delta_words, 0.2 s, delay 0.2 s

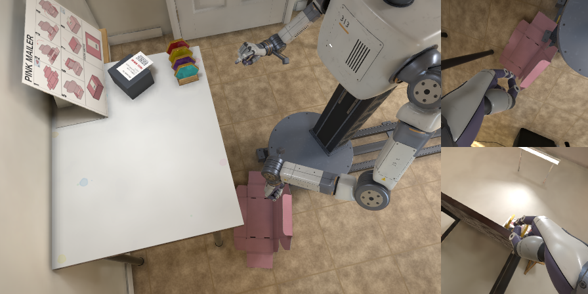R 58 1026 821, -76 37 -53, -31 -93 -21, 0, tips 32 78 94, 29 110 121, 6 40 64, -10 38 58, -22 37 55. L 245 1213 318, 71 62 -34, 62 -78 -13, 0, tips 33 -78 94, 29 -109 122, 5 -40 64, -10 -37 59, -22 -38 54. Camera 1761, -2 92 40, 100 2 0

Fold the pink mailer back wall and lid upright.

R right 1 tipaway 0t500500500i500500500m500500501r500500500l500500500 L right 4 down 13 away 1 tipnear 1 tipright 2t500500501i500500500m500500500r500500500l500500500
